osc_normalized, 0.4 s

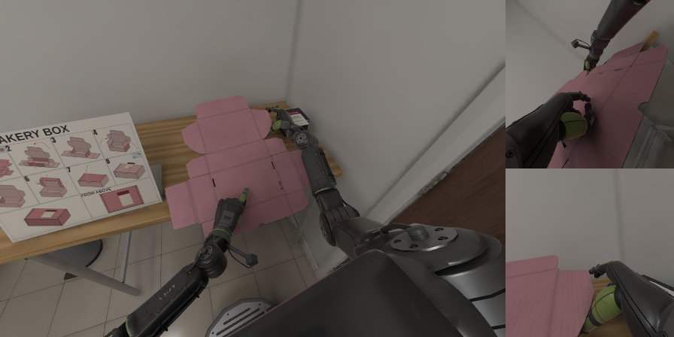R 683 -385 961, 74 44 -52, 67 -56 49, 96, tips 14 -12 123, 24 105 124, 6 106 125, -10 40 66, -22 39 60. L 429 -136 838, 60 -31 -74, -51 57 -65, 0, tips 33 -76 97, 29 -112 120, 6 -40 64, -10 -37 58, -22 -37 54. Base. Head -26 48. Camera 93 -36 1421, 60 -29 -74, -43 -90 0

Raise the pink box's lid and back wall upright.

[0.000, 0.000, 0.000, 0.000, 0.000, 0.000, -1.00, 0.000, 0.000, 0.000, 0.000, 0.000, 0.000, 0.000, 0.000, 0.000, 0.000, 0.000, 0.000, 0.000, 0.000, 0.000, -0.035, 0.012, 0.019, 0.067, 0.414, -0.003, 1.00, -0.003, -0.016, -0.016, -0.004, 0.006, -0.002, 0.000, 0.000, 0.000, 0.000, 0.000, 0.000, 0.000, 0.000, 0.000, 0.000, 0.000, 0.000, 0.000, 0.000]
